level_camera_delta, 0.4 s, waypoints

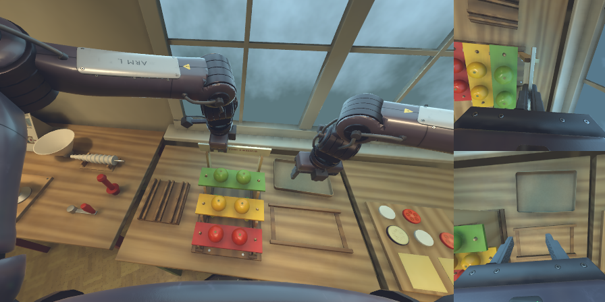R 255 499 307, 2 98 18, 99 0 -10, 64. L -16 446 388, 3 97 23, 10 -23 97, 5. Base. Head 0 50. Camera 726, 0 77 64, 100 0 0

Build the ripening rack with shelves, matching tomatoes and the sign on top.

R500500500 L500503506480500502495 B500500500 E500500
